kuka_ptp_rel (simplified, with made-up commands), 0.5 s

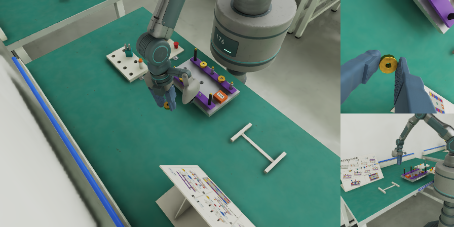R joints -10 45 96 17 42 -28, 589 151 952, -8 18 -98, -42 88 20, 29. Torso joints 281. Base. Camera 872 547 1652, -31 -45 -84, -79 61 -3

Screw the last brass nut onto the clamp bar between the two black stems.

PTP_REL {A1 -1.11, A2 -2.91, A3 4.75, A4 -2.80, A5 1.19, A6 -17.18}
GRIP(0.4)
